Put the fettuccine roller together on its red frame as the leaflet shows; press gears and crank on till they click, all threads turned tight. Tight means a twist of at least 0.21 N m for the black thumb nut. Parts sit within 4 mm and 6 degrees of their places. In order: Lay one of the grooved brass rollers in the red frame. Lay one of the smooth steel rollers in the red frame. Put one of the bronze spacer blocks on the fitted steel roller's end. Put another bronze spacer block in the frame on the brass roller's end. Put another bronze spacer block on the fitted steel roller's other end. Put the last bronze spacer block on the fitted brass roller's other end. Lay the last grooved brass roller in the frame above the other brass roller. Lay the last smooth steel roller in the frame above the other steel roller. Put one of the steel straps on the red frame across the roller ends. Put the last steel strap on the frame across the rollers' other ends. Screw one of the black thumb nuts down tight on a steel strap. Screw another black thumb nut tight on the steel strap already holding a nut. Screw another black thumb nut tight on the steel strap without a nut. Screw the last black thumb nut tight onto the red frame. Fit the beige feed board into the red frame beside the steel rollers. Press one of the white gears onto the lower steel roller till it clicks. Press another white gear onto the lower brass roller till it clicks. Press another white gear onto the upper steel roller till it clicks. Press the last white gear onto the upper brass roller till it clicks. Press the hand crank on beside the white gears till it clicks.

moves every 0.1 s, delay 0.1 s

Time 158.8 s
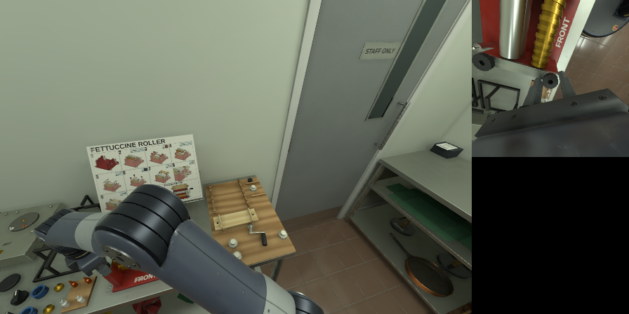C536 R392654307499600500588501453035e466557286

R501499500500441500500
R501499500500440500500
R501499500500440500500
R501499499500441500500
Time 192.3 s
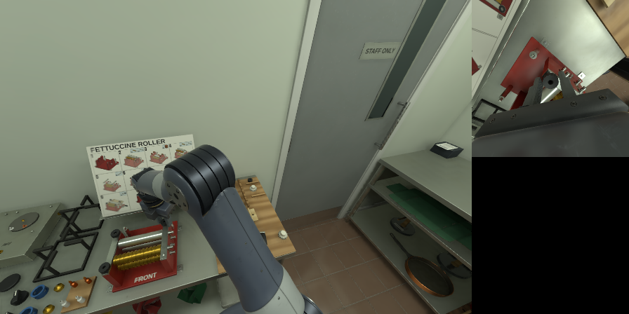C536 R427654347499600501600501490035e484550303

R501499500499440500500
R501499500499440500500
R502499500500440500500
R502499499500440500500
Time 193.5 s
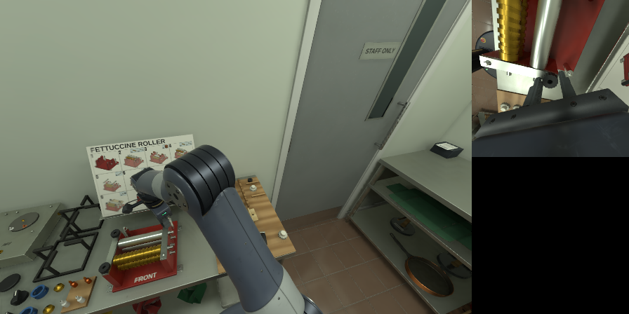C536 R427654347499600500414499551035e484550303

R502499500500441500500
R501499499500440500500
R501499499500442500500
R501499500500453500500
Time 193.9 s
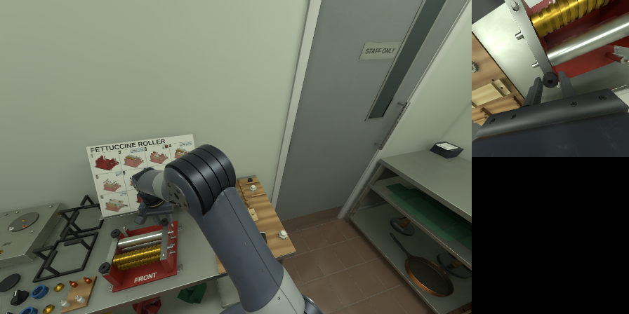C536 R427654347499600500406499465035e484550303

R501499500500468500481
R501499500500494500500
R501499499500520500500
R502499499500541500500
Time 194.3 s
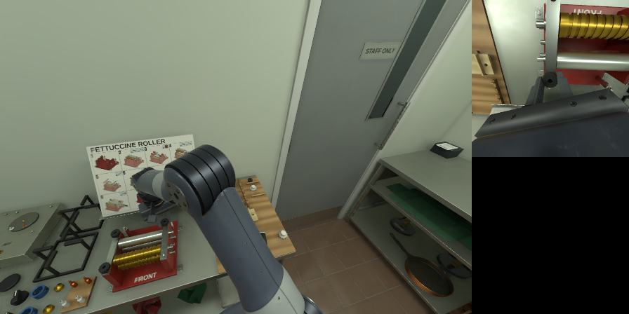C536 R427654347499600500412499453028e484550303

R502499499500554500500
R502499499500559500500
R501499499500560500500
R501499499500560500500
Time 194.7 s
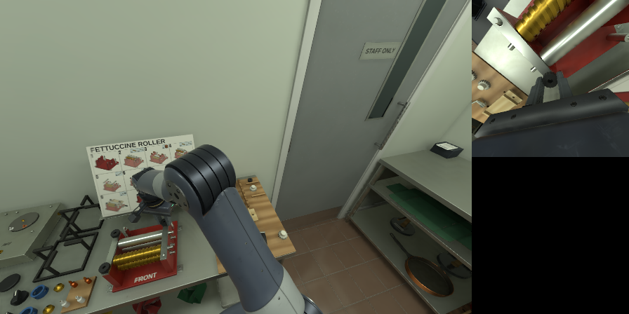C536 R427654347499600500407499536028e484550303

R501499499500559500500
R501499500500560500500
R501499500500561500500
R501499500500560500500
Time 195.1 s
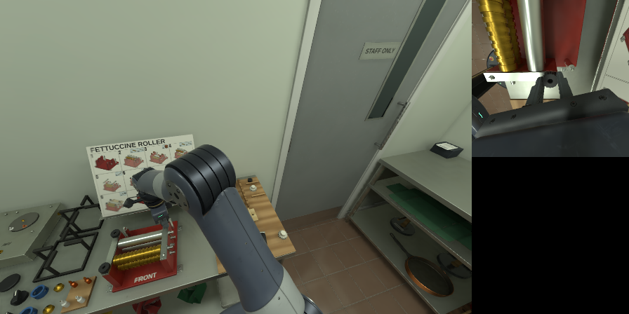C536 R427654347499600500469500595028e484550303

R500499500500560500500
R500499500500560500500
R500499500500560500500
R500499501501560500500
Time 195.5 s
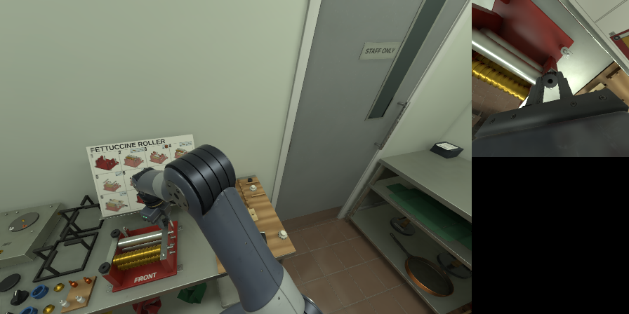C536 R427654347499600500555501583028e484550303

R501499501501560500500
R501499501501560500500
R501499501500560500500
R501499501500560500500
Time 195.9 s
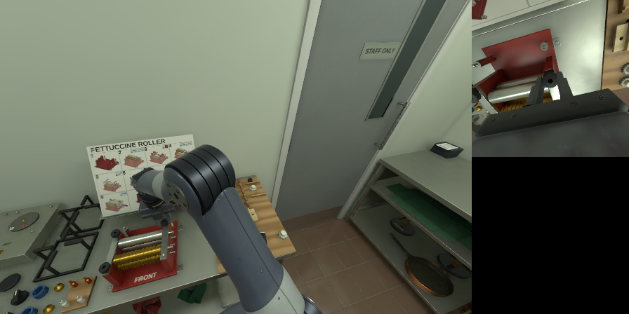C536 R427654347499600500600501508028e484550303

R501499501501559500500
R501499501501559500500
R501499501500560500500
R502499501500560500500
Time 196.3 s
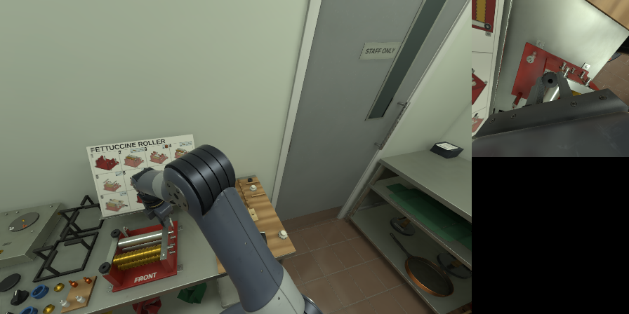C536 R427654347499600500569500427028e484550303

R502499501501559500500
R502499501500560500500
R502499500500558500500
R502499500500548500500
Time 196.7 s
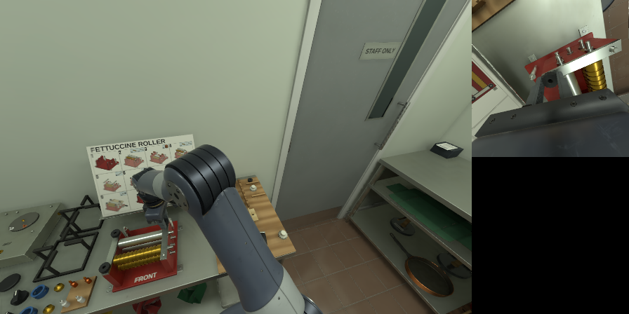C536 R427654347499600500487500401028e484550303

R502499500500534500500
R502499500500519500500
hold
hold
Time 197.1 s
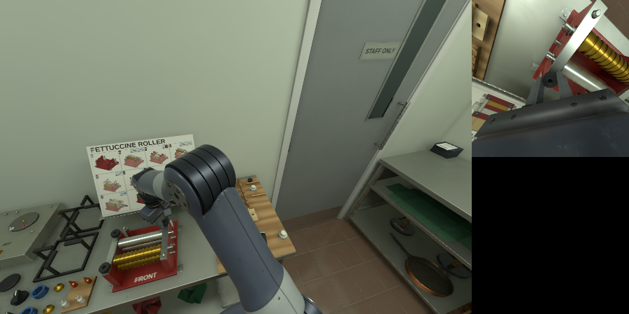C536 R427654347499600500456499410028e484550303

R502499500500487500510
R502499500500473500507
R502499500500457500500
R501499500500446500500
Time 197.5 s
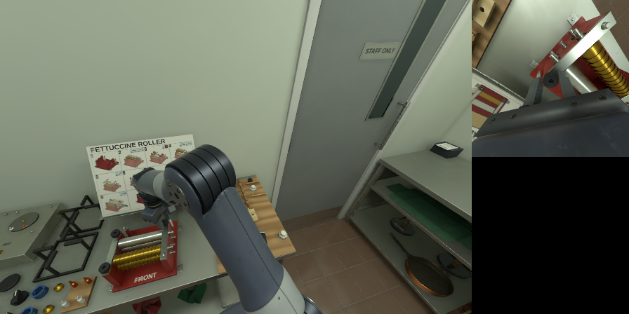C536 R427654347499600500491500400035e484550303

R501500499500441500500
R501500499500441500500
R501499499500440500500
R501499500500440500500
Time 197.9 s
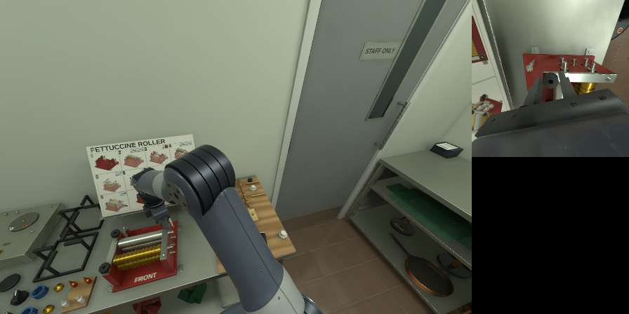C536 R427654347499600500572500431035e484550303

R501499500500440500500
R501499500500441500500
R501499499500441500500
R502499499500440500500
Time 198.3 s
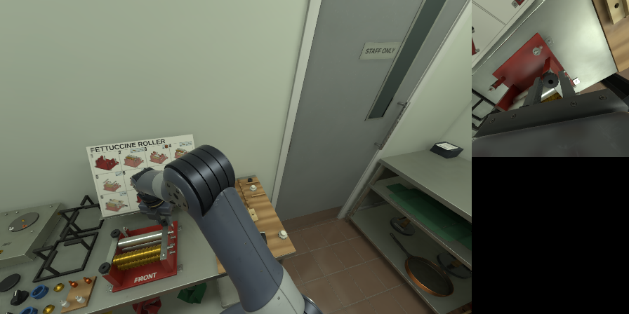C536 R427654347500600500599500513035e484550303

R502499500500440500500
R501499500500441500500
R501499500499440500500
R501500499499440500500
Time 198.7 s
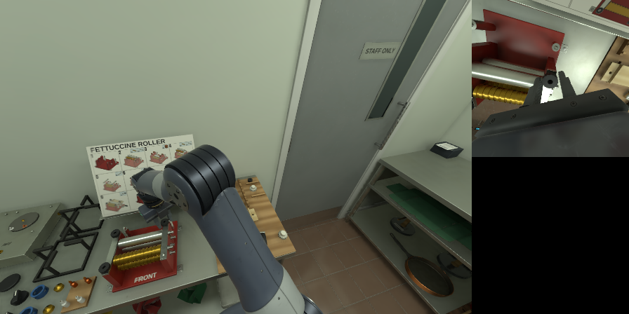C536 R427654347499600500551500586035e484550303

R501500500500441500500
R501499499500440500500
R502499499500440500500
R502499500500440501500
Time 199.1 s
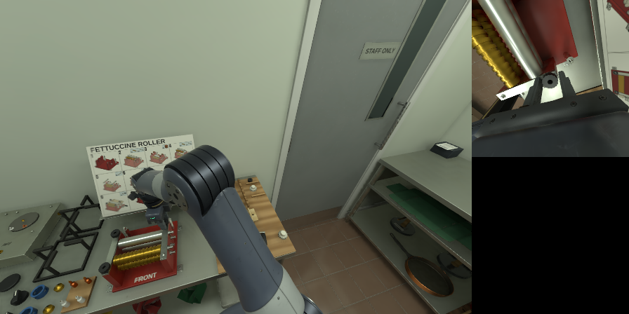C536 R427654347500600500465500594035e484550303

R501499500500440501500
R501499500500440500500
R501499499500441500500
R501499499500440500500
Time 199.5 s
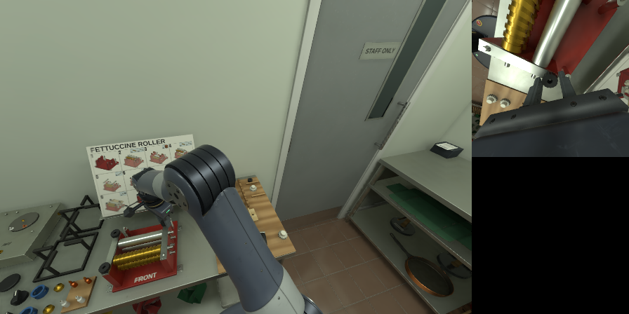C536 R427654347499600500405499531035e484550303

R501499500500440500500
R501499500500442500500
R502499500500453500500
R502499499500468500481
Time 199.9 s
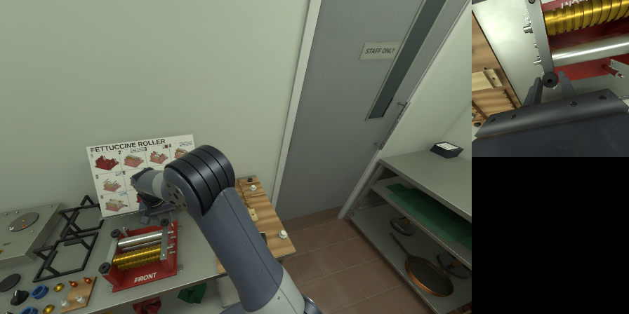C536 R427654347500600500413500451035e484550303

R501499499500494501500
R501499500500520501500
R501499500500541500500
R501500500500553500500
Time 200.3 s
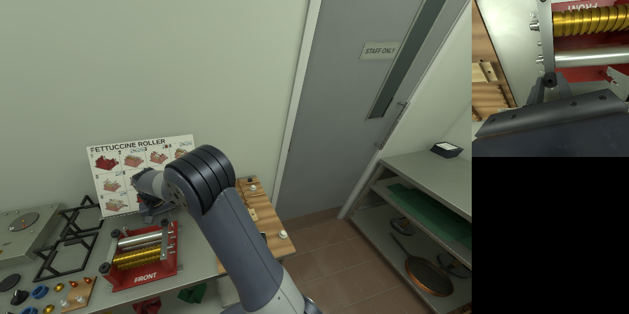C536 R427654347499600500404499471027e484550303

R501500500500559500500
R501500500500560500500
R501500500500559500500
R501500500500559500500
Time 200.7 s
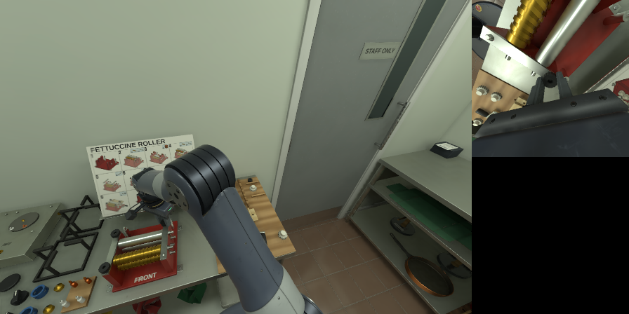C536 R427654347499600500417499555027e484550303

R501500500500560500500
R501500500500560500500
R501500500500560500500
R501500500500560500500
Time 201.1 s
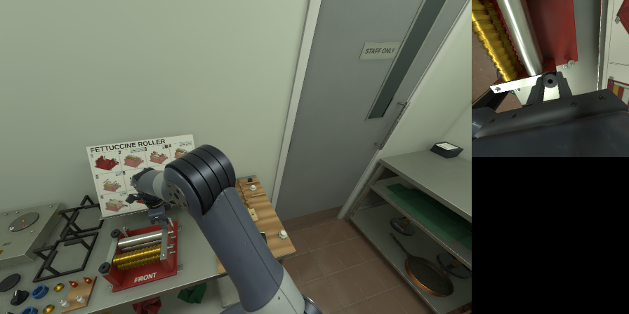C536 R427654347499600500491500600027e484550303

R501500500500560500500
R501500500500560500500
R501500500500560500500
R501500500500560500500
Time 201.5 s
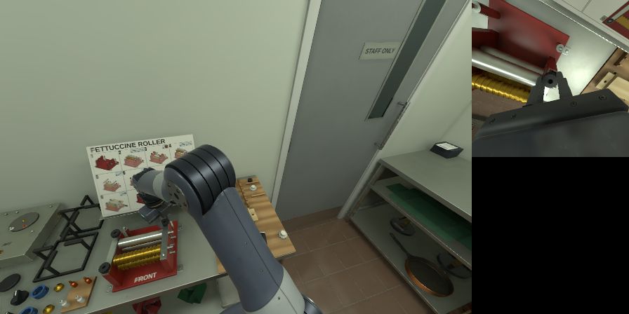C536 R427654347499600500573501569027e484550303

R501500501500560499500
R501500501500560499500
R501500501500560500500
R501500501500560500500
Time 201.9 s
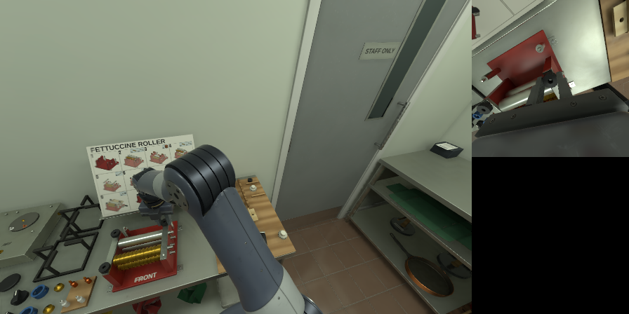C536 R427654347499600500599501486027e484550303

R501500501500560499500
R501500500500561499500
R501500500500560499500
R501500500500560500500
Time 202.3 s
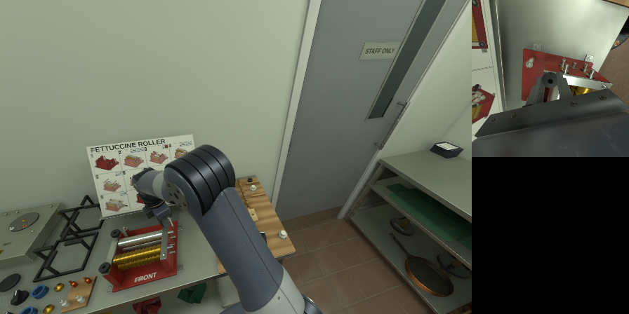C536 R427654347499600500551501414027e484550303

R502500500500560500500
R502500500500558500500
R502500500500548500500
R502500500500535500500
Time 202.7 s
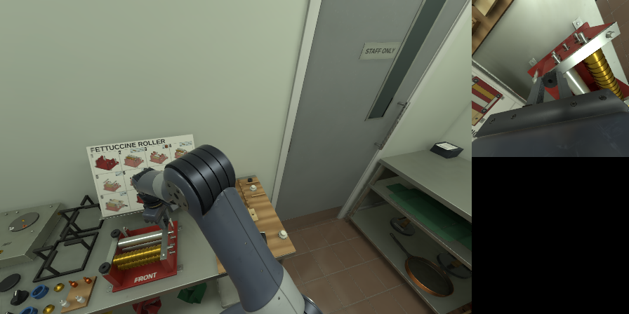C536 R427654347499600500471500404027e484550303

R502500500500518500500
hold
hold
R501499500500487500510
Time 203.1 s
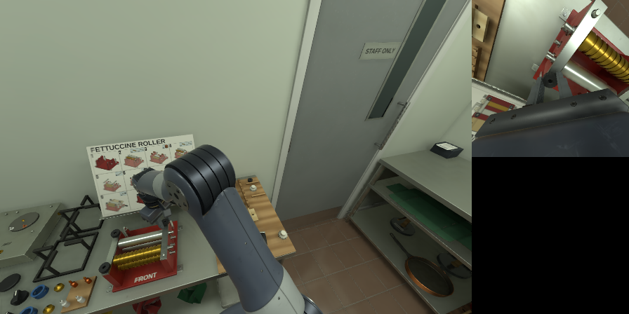C536 R427654347499600500456500410027e484550303

R501499500500473500508
R501499500500458500500
R501500500500446500500
R501500500500441500500
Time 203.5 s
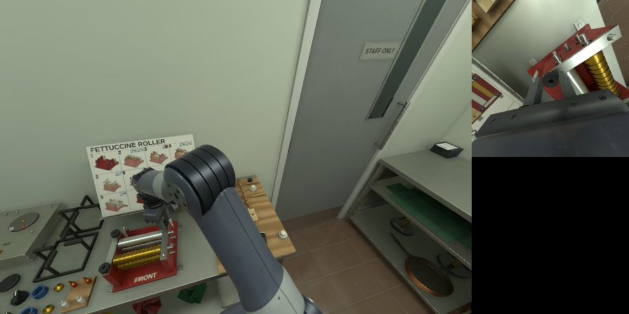C536 R427654347499600500513500401035e484550303

R501499499500441500500
R501499499500440500500
R501499499500440500500
R502499500500440500500
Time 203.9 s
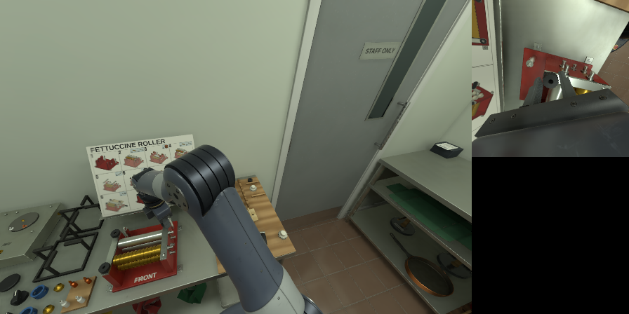C536 R427654347499600500586501448035e484550303

R502499500500440500500
R501499500500441500500
R501499499500440500500
R501499499500441500500
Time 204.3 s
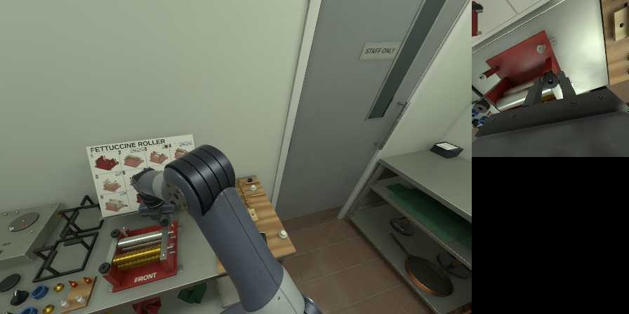C536 R427654347499600500594501535035e484550303

R501499500500441500500
R501499500500440500500
R502500500500440500500
R502499499500440500500
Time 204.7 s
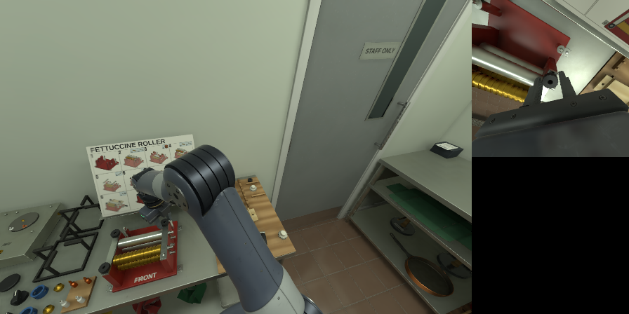C536 R427654347499600500531500595035e484550303

R501499499500440500500
R501499499500440500500
R501500500500440500500
R502499500500440500500
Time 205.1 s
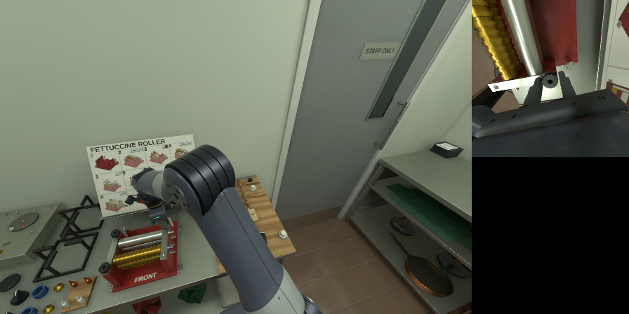C536 R427654347499600500445499583035e484550303

R501499500500440500500
R501499500500440500500
R501499499500440500500
R502499499500441500500
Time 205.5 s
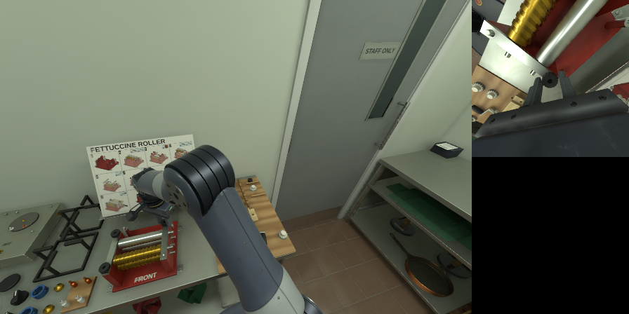C536 R427654347499600500400499509035e483550303

R502499500500442500500
R501499500500452500500
R501499500500468501481
R501500499500494501500
